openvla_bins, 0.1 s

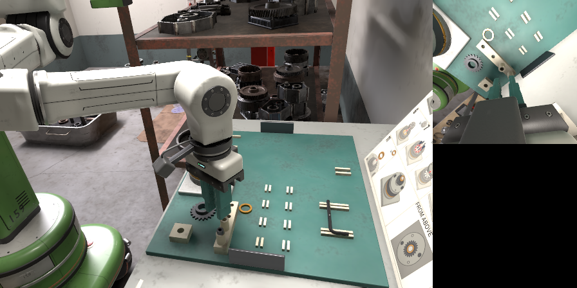R 3 116 585, 8 85 52, 69 33 -64, 20. Base. Camera 507, -8 -85 -52

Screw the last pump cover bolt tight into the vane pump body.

129 134 128 127 110 117 54 128 128 128
